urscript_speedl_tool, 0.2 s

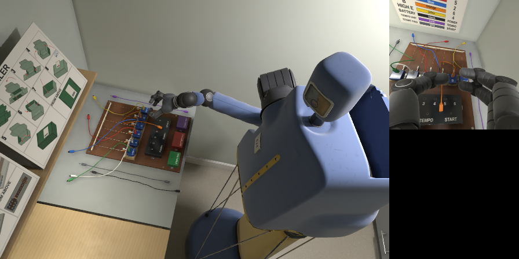R -74 1347 1014, -72 64 26, 21 -16 97, 19, tips 0 -21 159, 15 20 160, -15 20 160. Base. Camera 1557, 10 83 55, 99 -12 0

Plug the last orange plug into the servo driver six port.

speedl(in_tool([-0.049, -0.061, 0.039, 0.31, -0.16, -0.19]), a=5)
rq_move(223)
set_thumb([0.000, 0.000, 0.000])
set_index([0.000, 0.000, 0.000])
set_middle([0.000, 0.000, 0.000])
set_base([0.000, 0.000, 0.00])
